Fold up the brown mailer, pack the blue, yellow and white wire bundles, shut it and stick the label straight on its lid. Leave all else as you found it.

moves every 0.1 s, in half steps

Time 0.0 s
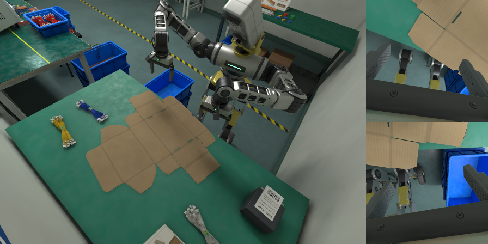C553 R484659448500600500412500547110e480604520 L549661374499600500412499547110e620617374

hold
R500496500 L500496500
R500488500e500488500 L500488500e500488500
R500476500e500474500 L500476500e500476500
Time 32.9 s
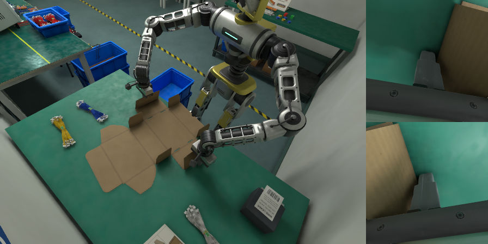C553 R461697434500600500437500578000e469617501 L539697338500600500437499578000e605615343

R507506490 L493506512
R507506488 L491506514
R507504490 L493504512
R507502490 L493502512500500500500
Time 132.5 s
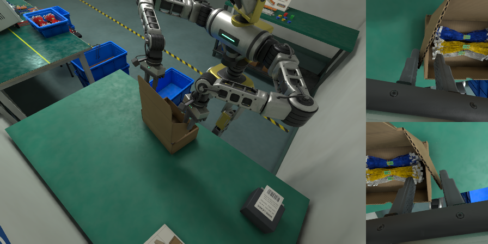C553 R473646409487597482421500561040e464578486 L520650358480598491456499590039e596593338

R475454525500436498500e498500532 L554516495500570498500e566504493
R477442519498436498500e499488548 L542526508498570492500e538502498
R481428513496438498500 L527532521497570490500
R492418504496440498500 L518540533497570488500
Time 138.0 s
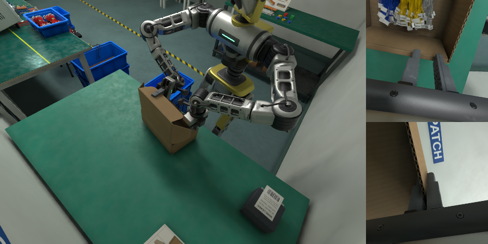C553 R480636384452469418524405521003e467611473 L528674370500600500577500564022e591600339

R498502500496500504528
R498498500509502490500
R500492502523502473539 L502510498500500500478
R508488506536500458500e480448531 L512498493500496500500
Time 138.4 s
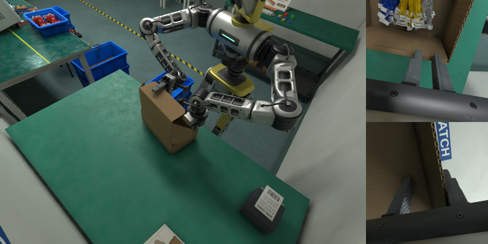C553 R480635384448485416512401510046e466609475 L529674370500600500577500564000e591600339

R515484515543500448500e482434531 L531480486500490500500
R525476521545500448500e486442535 L539462480500486500500
R531468526543500450500e490464538 L537456478500484500500
R527464527541500450500e492476536 L531460474500484500500
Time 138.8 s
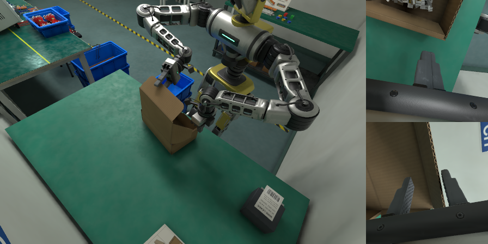C553 R486629389451533419473406478045e463597483 L536666365500600500570500572000e600597338

R514468533541502450500e492484538 L528462467500480500500
R504470540539506450500e494488536 L522462463500474500500e524490499
R491476548531516450500e497496518 L512464463500470500500e526484499
R477484549521528451500e498484534 L504468464500466500500e514490499
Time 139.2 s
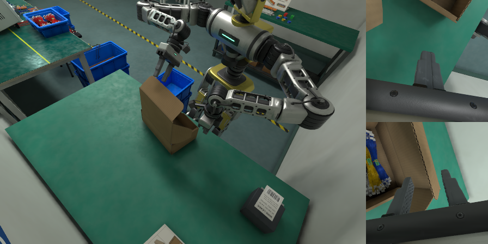C553 R486622398465568435439431461045e462595490 L540658357500600500554500584000e609594337

R465492550511540452500e498480542 L492466466500462500500e504486500
R457498554506550456500 L486468467500458500500e492484502
R453504552504554458500 L482468469500456500500
R452506546504556460460 L480470469500454500500
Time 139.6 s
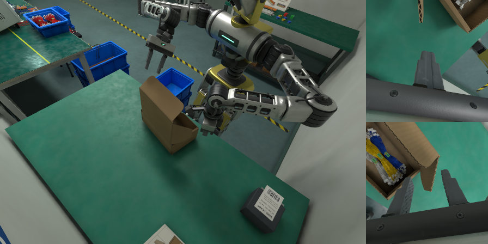C553 R476621410469581451410459488044e461593499 L537650350500600500523500597000e608591338

R452512534508558462460 L478470469500454500500
R455520520512558465471 L478472471500454500500
R456526504516558467500e500498468 L474474471500454500500
R456530494518558469500e500498458 L469478474500456500500
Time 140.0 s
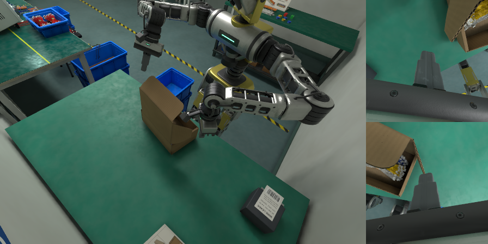C553 R466626413476593472405484528000e461593497 L532644343500600500488500599000e604588338

R456534490520558469500e503500450 L465484478500456500500
R459534488520556469500 L461492482498454500500
R461536488518554471500 L455498486498454500500
R464542490515550475500 L451502487500456500500
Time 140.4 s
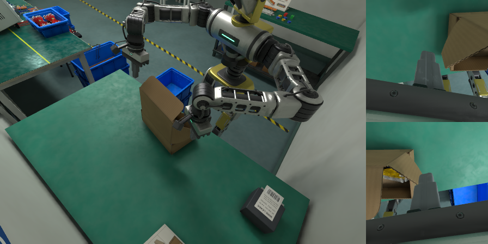C553 R457634411492599494424498564000e462594486 L522643340500600500454500589000e596587339

R472554493513540481500 L446502489500456500500
R482558493509526486500 L452502493500460500500
R492536498504512494500 L474502497500478502500
hold
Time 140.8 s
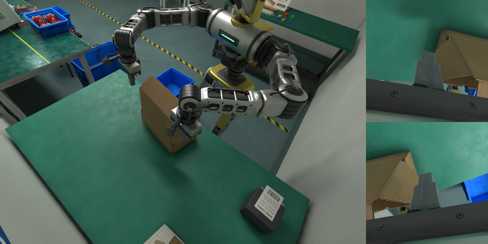C553 R454643410500600501435500576000e463599480 L514643338500600500435500576000e586587341

hold
hold
hold
hold
R500498500
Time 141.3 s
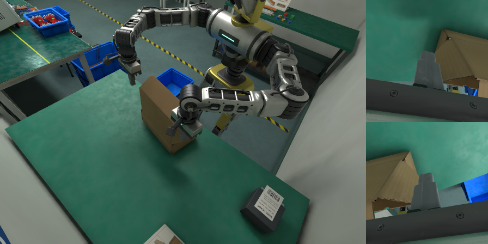C553 R454643410500600500435499576000e463599480 L515643338500600500435500576000e587588341

hold
hold
R518514501487500489500 L507516518512500509500
R536526504477500479500 L516528537523500519500
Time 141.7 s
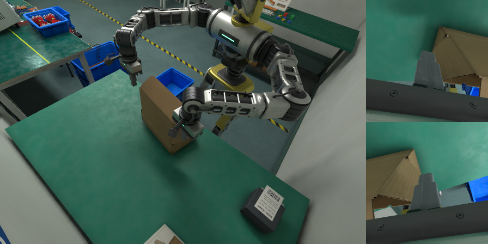C553 R456645410505600494435508576000e463600482 L516645341495600506436492576000e589589340

R544522504475500479500 L516520543525498521500e557520487
R544508500479500483500 L508508542521498517500
R538504498487500487500 L500504538513500511500
R532502492494500494500 L494502532
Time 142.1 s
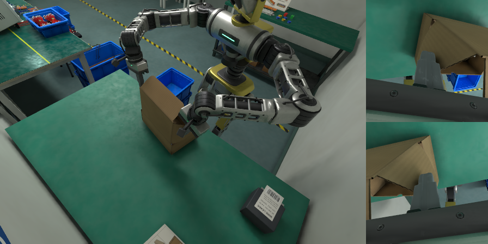C553 R465647410516597481437525574000e462606491 L517647350484597519437475574000e598592338

R529502487498500498500 L491500528502500502500
R527502483 L489500525
R525502481 L487500525
R521504479 L483504523
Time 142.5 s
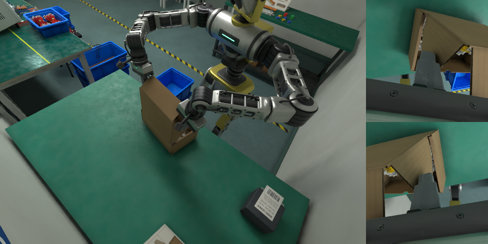C553 R471647406517597480437526574000e463607488 L515647355483597519437475574000e596593338

R511514487504500504500 L487516513496500496500
R498528492508500506500e503500480 L492530502492500492500
R492542492512500509500e503498476 L490542493490500491500
R491546489512500509500e505506474 L488548491490500491500
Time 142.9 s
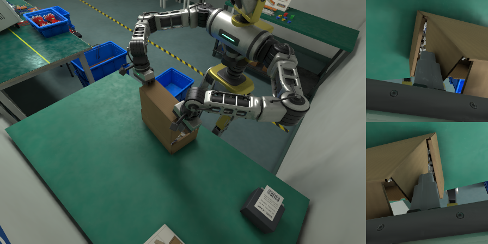C553 R471654404511598487436517575000e463607484 L512654355488598514436482575000e591594339

R502534500508500506500 L500536502490500491500
R515520513506500506500 L515522513492500494500
R527512521 L525514523
R533516522 L528518530498502496500e512498497
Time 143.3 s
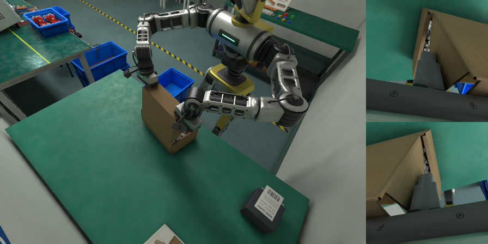C553 R474657407507599490436513576000e464608484 L516657358490599510435486575000e591595339

R537520524 L530522532e514500495
R537522528 L534524534e516502497
R536526530 L534528532
R535528528 L534530532
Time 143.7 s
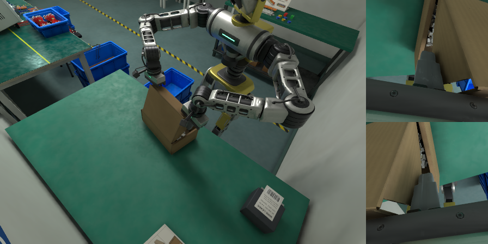C553 R482662413507599489436513576000e463610489 L523662365491599509436487576000e595595338

R535530528 L532534530
R531532528 L531536528
R527534527504498500500 L531538522498500496500
R519530529506498502500 L531538518496500494500
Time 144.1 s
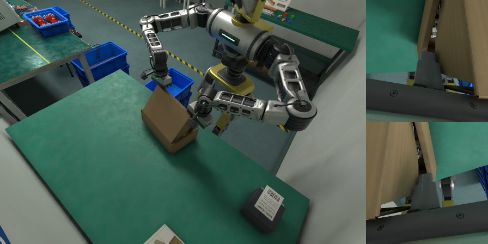C553 R489668419507599491435512575000e464614493 L530668371491599508436488576000e599598338

R501502528508496504500 L528536509495500490500
R485466523510488507500 L524532501493500490500
R479436515508478508500 L516528499494500492500
R483420509505470510500 L510526499
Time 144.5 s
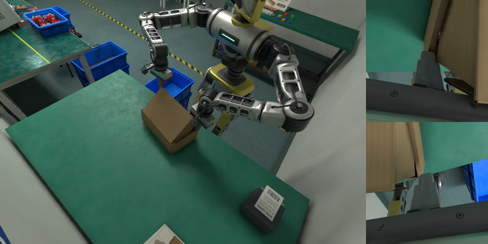C553 R486659424502600496426504567000e463610494 L534673372495600504436494577000e599600338

R492416502503462510500
R500420492502454508500e495452478 L502510496
R513438481502448506500
R528458469502442506540
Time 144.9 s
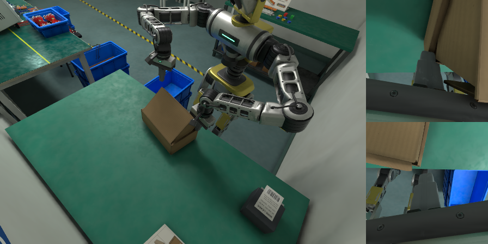C553 R487644422497600497409498541000e462601490 L534674372495600504436494577000e599600338

R538478462500438508540
R542490458500436508540
R544496458502434508525
R544500458502434508500
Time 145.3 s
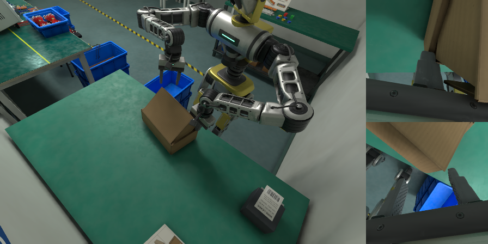C553 R497641413492600494401491486065e464598478 L534674372495600504436494577000e599600338

R544502458502434508500
R544502460502436508500
R538510466502444506500
R532524472502456504500e514500469
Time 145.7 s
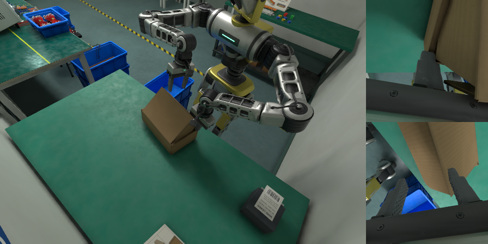C553 R507643405490599492418487444065e468598466 L534674372495600504436494577000e599600338

R519544481502472502500 Le492496502
R509552488500484502500
R504536496
hold
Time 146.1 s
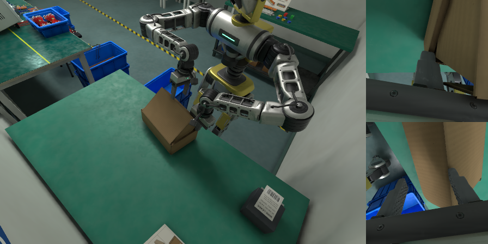C553 R509650403489599491425485436066e469600464 L534674372495600504436494577000e599599338

hold
hold
L502494494
L502478492500500494500
